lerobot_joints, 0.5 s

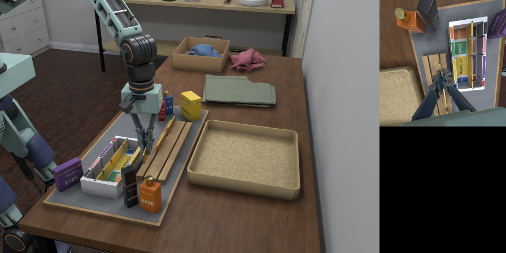R joints -13 55 -37 84 38 53 49, 597 -105 876, 1 1 -100, -100 -9 -1, 3. Torso joints 384. Camera 866 -873 1420, -16 85 -51, 98 20 2
{"j1.pos": -12.6, "j2.pos": 55.1, "j3.pos": -36.8, "j4.pos": 84.1, "j5.pos": 38.5, "j6.pos": 53.2, "j7.pos": 49.3, "grip.pos": 2, "t1.pos": 383.9}

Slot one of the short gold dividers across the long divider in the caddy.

{"j1.pos": -11.5, "j2.pos": 44.9, "j3.pos": -28.4, "j4.pos": 94.0, "j5.pos": 27.6, "j6.pos": 48.2, "j7.pos": 13.7, "grip.pos": 0, "t1.pos": 383.9}
